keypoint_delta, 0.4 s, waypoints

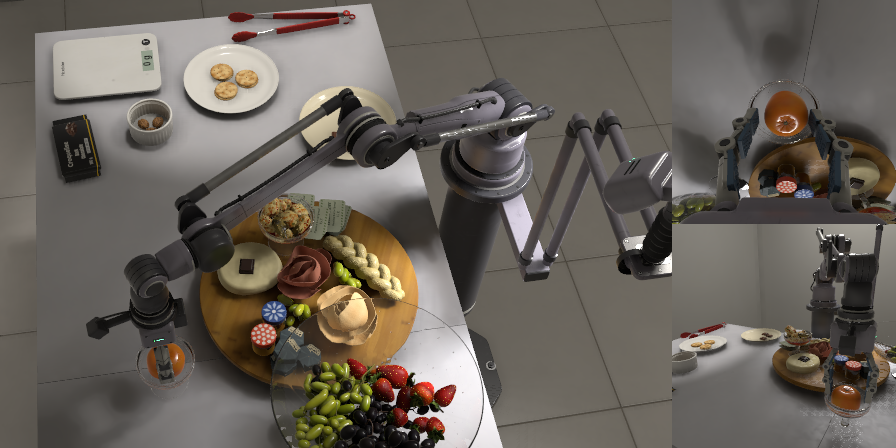R -213 1409 736, 0 100 -1, -27 1 96, 65. Camera 2256, 4 81 58, 100 -5 0

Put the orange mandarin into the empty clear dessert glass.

R501490500498499505501499496
